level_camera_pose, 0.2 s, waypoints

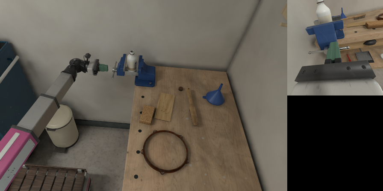R -180 857 976, 100 0 -7, -7 0 -100, 0. Camera 1822, 4 75 66, 100 -6 0
R455714494600500493493500400000

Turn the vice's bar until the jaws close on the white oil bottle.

R459714494600500493493500400000
